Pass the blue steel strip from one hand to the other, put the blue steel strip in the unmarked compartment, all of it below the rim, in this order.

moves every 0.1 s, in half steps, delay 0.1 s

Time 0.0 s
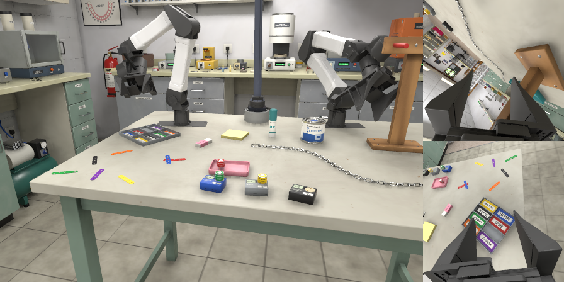C520 R432545504503562422401510504075 L620555464485554417584551518075

hold
R504500488503490505500
R507500471506474513500
R512502451511458522500
R516502440512446528494
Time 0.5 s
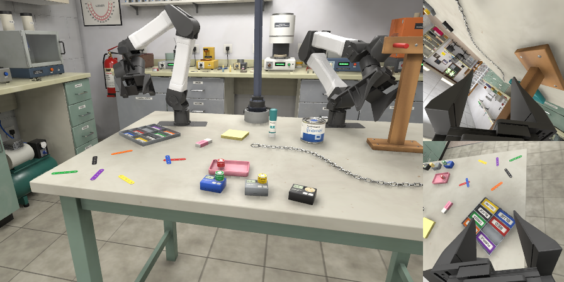C520 R433545499510565425401504489075 L619555464485554417584551518075

R521502437511442530500
R523502435511440532494
R525506435509440530500
R527508434509440530496
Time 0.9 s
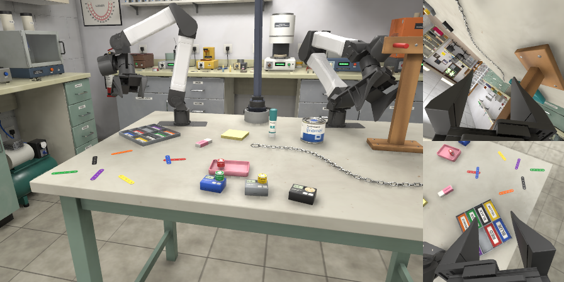C520 R438546487524573436413487453065 L619555464485554417584551518075

R529510434507438532500
R533510437505438531495
R533512437503438531500
R534514439501438531496
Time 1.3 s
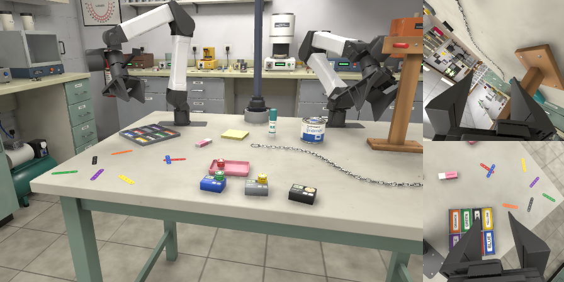C520 R444548475531581450443474422056 L620555464485554417584551518075

R534516439501438531500
R534516441501438529496
R534518441499438528500
R534518443497438528496
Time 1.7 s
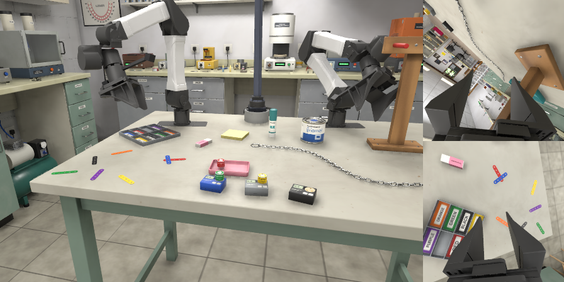C520 R451551464533587463483467407048 L619555464485554417584551518075

R534520443497436530500
R534522443495436530495
R533522447495436528500
R533522451493436527496
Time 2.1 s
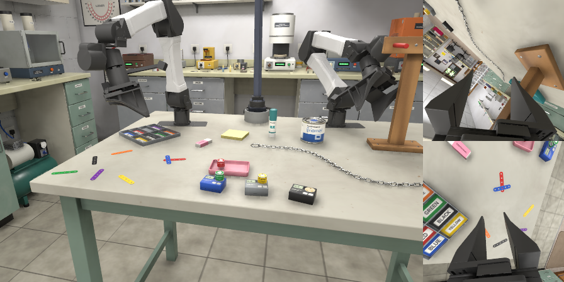C520 R457555454530592474528466410039 L620555464485554417584551518075

R532522453493436527500
R534522455491438527496
R532522457491436527500
R531522461491436527496
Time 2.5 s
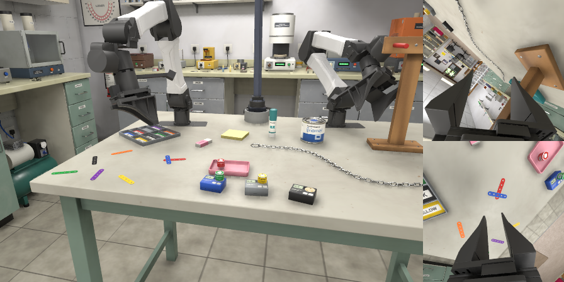C520 R463559446523595480566470432031 L619555464485554417584551518075

R529524460492436525500
R528524464490436525500
R524524467488436524500
R523524471488436524500
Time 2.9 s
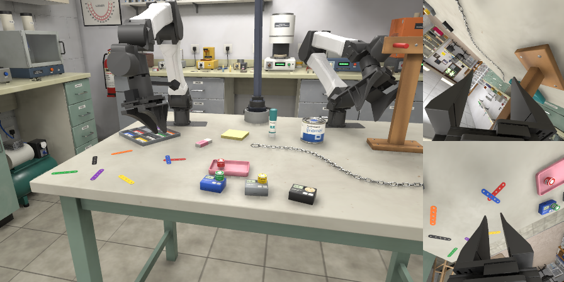C520 R469563440515597482592479467027 L620555464485554417584551518075

R521524473488436524500
R518524477488438524500
R513520482486444522500
R510520489489454516500
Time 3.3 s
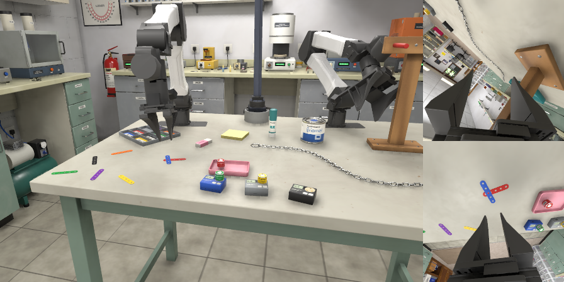C520 R472567435508597478599493507027 L620555464485554417584551518075

R507520497494470511500
R502520498
R500518498
R502514498
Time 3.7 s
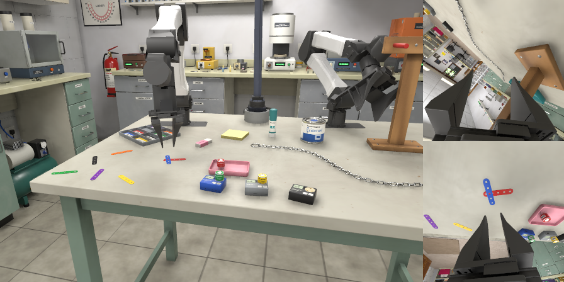C520 R473571435507597477598498520027 L619555464485554417584551518075

R502510498
hold
hold
R500506502502498500500
R499516504510498502500
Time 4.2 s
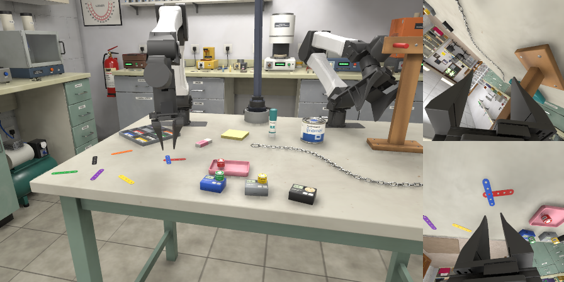C520 R473572435507597476598498520027 L620555464485554417584551518075

R501526506519498505500
R497532506525498506500
R499532506528498505500
R499530504526500504500
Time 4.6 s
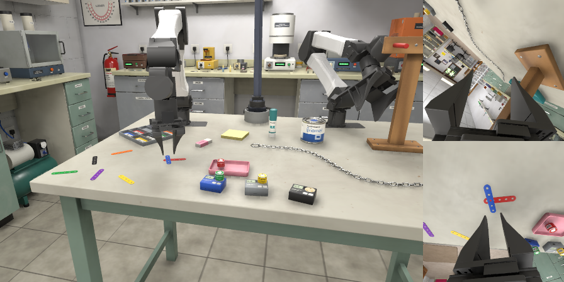C520 R473577436505599490598498521027 L619555464485554417584551518075

R500530502524500504500
R500526502515500505500
R500522500
R502518500
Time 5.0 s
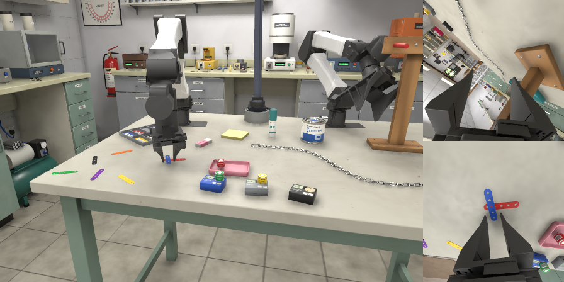C520 R472582436502600501598498520027 L620555464485554417584551518075

R502518500
R500524500
R500530500500500500473
R504530501
hold
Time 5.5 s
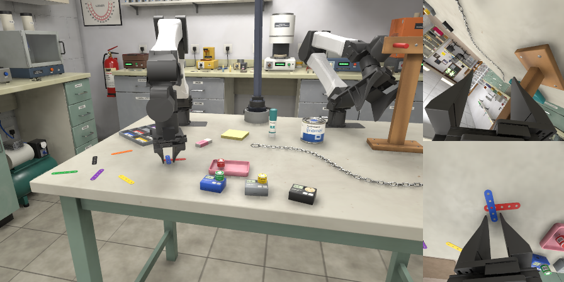C520 R472582436502600500598498520012 L620555464485554417584551518075

R504532503504500499500
R504532503506500499500
R506534501520500501500
R504538501530500503500
R504538501512500500500
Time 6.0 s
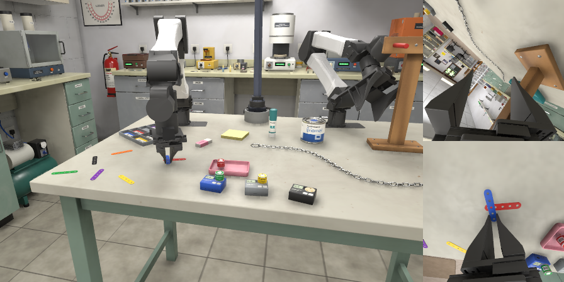C520 R472582436501600505598498520012 L620555464485554417584551518075

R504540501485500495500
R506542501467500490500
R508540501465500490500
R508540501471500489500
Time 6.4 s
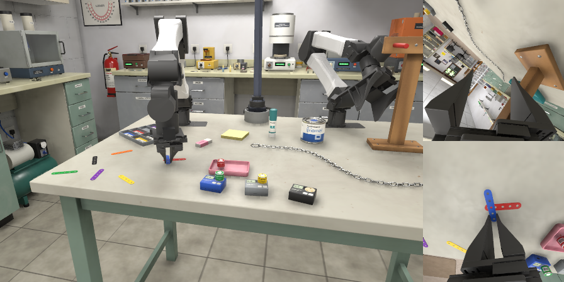C520 R472582436502600494598499520012 L620555464485554417584551518075

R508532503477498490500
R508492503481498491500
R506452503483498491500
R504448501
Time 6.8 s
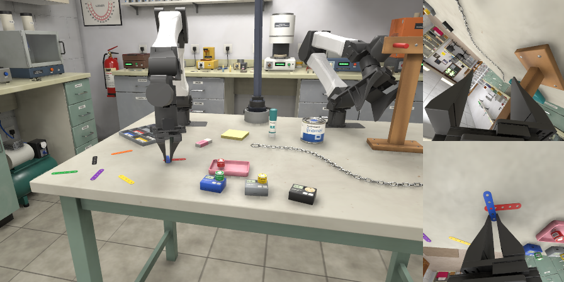C520 R472580437506598479598498521011 L620555464485554417584551518075

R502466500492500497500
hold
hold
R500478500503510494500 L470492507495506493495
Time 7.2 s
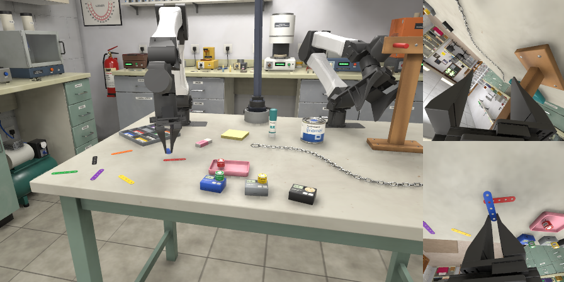C520 R472575437508597475598498521012 L620555464485554417584551518075

R504462501506520491500 L439482516490514484489
R506448501510528489500 L416474520483526469500
R510448504514532488500 L413472522479532458495
R515450509516534487500 L412462520471536453500
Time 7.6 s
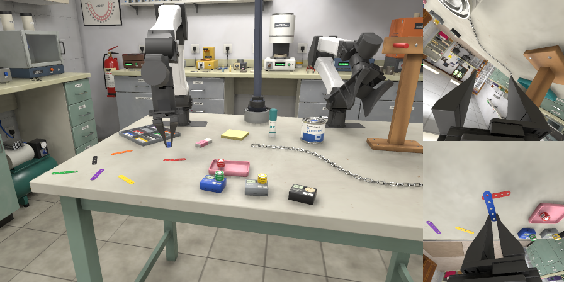C520 R473568437510597478599492508011 L608551466483550415592540505059

R518452511516536487500 L412456518469540452495
R522454512516536487500 L413454512470542450500
R522454512516536487500 L414452508470542450494
R524456512516536487500 L416450504470542450500
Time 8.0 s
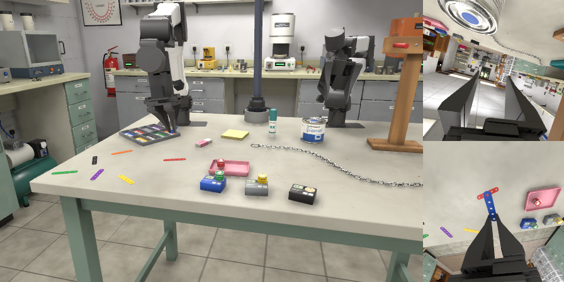C520 R477559439514598486597484484011 L591544469476541412597507477048

R528458515517536485500 L417450500469542452495
R532460513517536485500 L419450497469542452500
R534464514516536487500 L422454495470542450494
R534466514514538486500 L424456493470542448500
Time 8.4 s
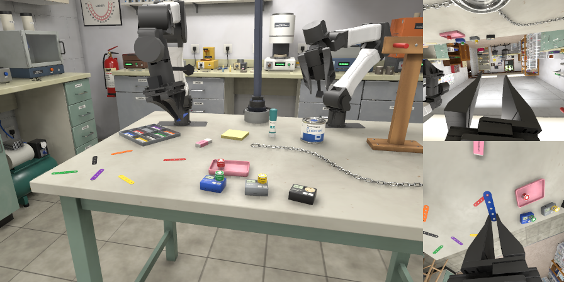C520 R482551442520598492589478461011 L577535469464534413584472454037

R537470512514536486500 L428456492470540450495
R541468507511536486500 L431458490469540452500
R544466501509536485500 L433462491469542452500
R544466503509536485500 L435468489469542452500
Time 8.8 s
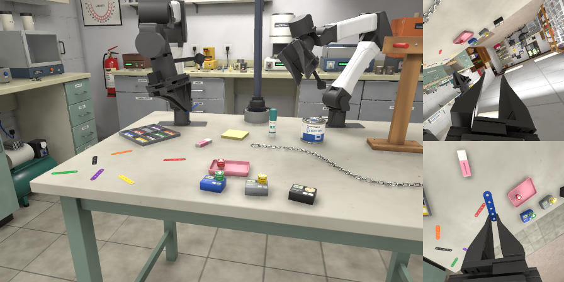C520 R489546444527596496575476439011 L563528467452531418555438444032

R543470507511536484500 L435474487470542450500
R540474515513536484500 L438480486470542450500
R539480521517534485500 L439484486471540453497
R539484523521532485500 L441490486471542453497
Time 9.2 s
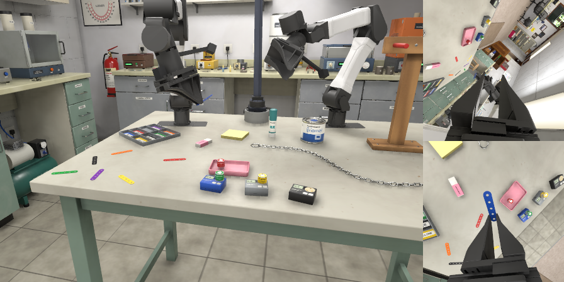C520 R496541445535593496556475421011 L552524464442534426516416449030

R539486521520532487500 L444498485471540453500
R537488520520534487500 L448506483470540450500
R536490518518534487500 L450514482469540452500
R535494512517534485500 L452524482469540452500
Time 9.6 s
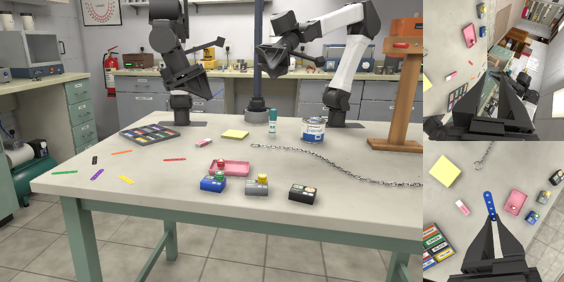C520 R503539449542591500536483408011 L542524461435541435476409467029

R532496505514532486500 L454532482471538453500
R528498503512528488500 L462534486476532460500
R522498502508522491500 L472526487483524471500
R518502501505512495500 L476514488490514484500
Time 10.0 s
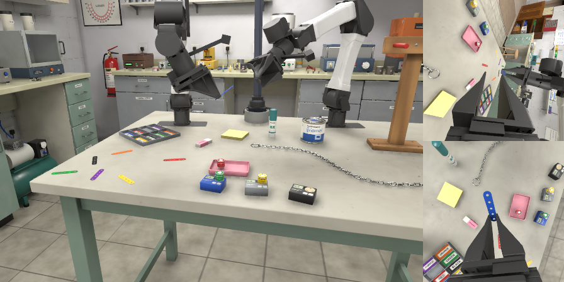C520 R508539450549587499516490402011 L535530458434550443445417491029

R518504501 L476506488
R516502501 L482502489498502498500
R512502500 L487500492
hold
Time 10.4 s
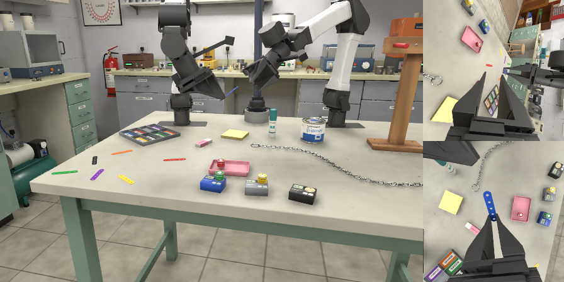C520 R511540450550586499513492401011 L531532457435551445441420495029

hold
L499498496
hold
L494498497
L485490493498500502500
L474484486497498504500
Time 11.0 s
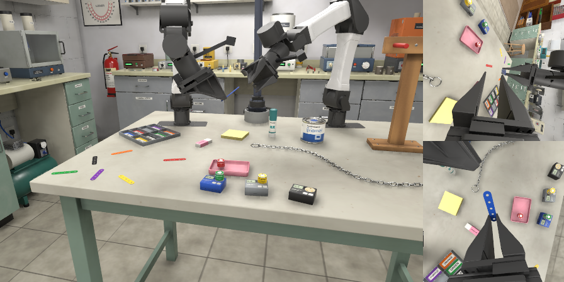C520 R511540450550586499513491401011 L530532456434551445441420496029

L466484482495496505500
L460490483495494505500
L460502487495494505500
L459508489
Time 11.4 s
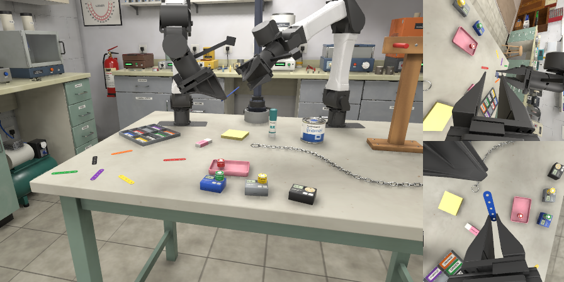C520 R511540450550586499513491401011 L524530453435548442443418496029

L469510493497498504500
L479506494
L488502498498498502496
hold
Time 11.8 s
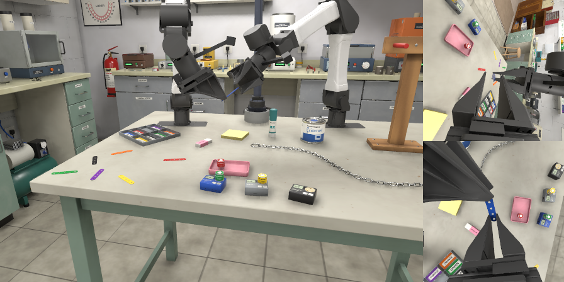C520 R511540450550586499513491401011 L519532452435547440444417497029

L496498499500500502496
L498498500500500502496
L495498503500500502496
L498500498500498500496
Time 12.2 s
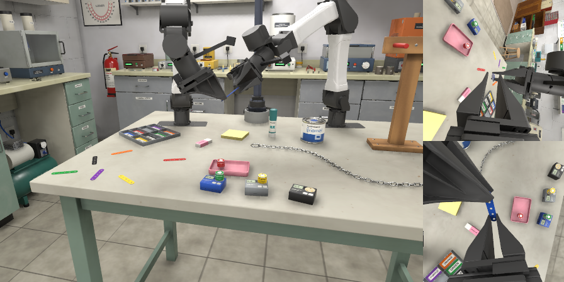C520 R511540450550586499513491401011 L519532452435546440444417497019

L498500498500500500496
L498500500500500500496
L495500503500500500496
L498500498500500500497
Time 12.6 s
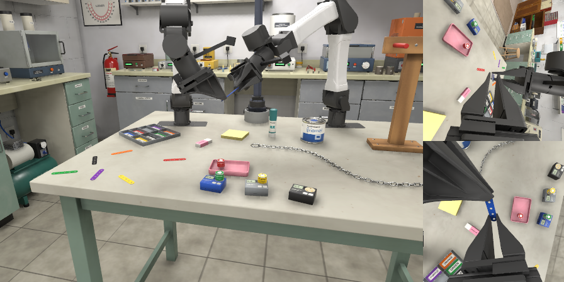C520 R511540450550586499513491401011 L519532452435546440444417497011

L498498498500500500497
hold
L498500502500500500497
hold
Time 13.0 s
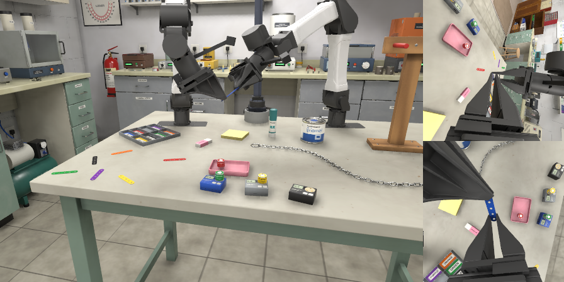C520 R511540450550586499513491401012 L519532452435546440444417497001

hold
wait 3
R504500501498502498521
hold
R502500502500500500500
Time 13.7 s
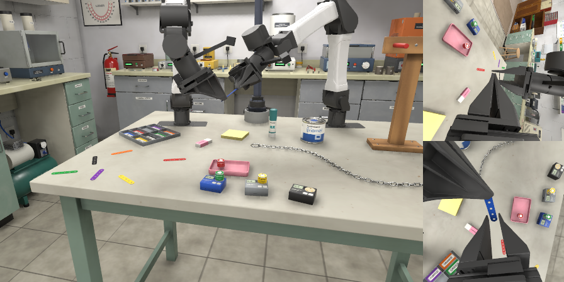C520 R512540450551586498512491401030 L519532452435546440444417497001

R502498500
R492490497497500506500 L492504501504502501500
R477478490489504514500 L479510505512508502500
R460468487484504524500 L461516514518514501500
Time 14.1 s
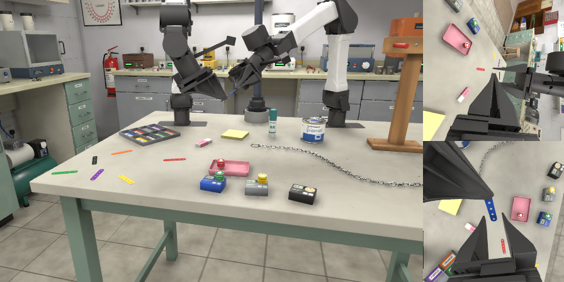C520 R510540450549587497512491401032 L518532452434547441445417496001

R439462486481506531500 L450520518522516502500
R422460483478508533500 L442522521524516502500
R409462485478510535500 L440524522526516502500
R398464489480510537500 L432526529526518500500
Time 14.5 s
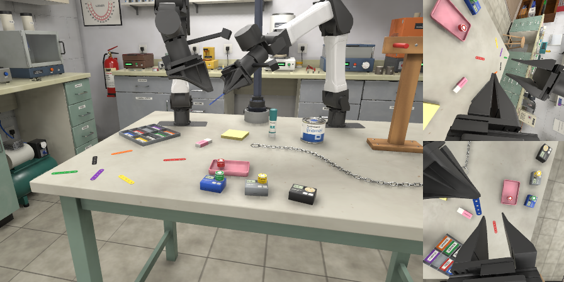C520 R497533446528594483510479403032 L507536456427554457445417489001

R390468494482510537500 L429526539526520500500
R381472496482510537500 L423526546526520500500
R376476500484512536500 L422528552526520502500
R376478504488512535500 L422530552526520502500
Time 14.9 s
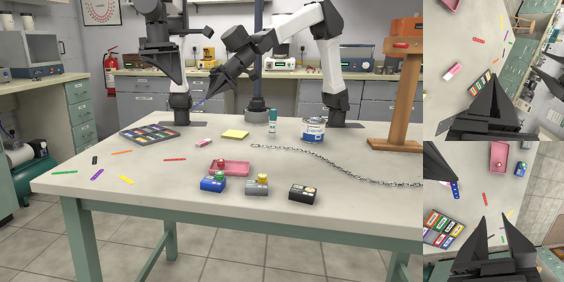C520 R475528445503596471509471405032 L493541464422558476445419483001

R377482506490510533500 L426530553526518500500
R374486512493508531500 L426530553526518500500
R373488517493508531500 L426530557524518500500
R376490524495510530500 L426532557524518500500
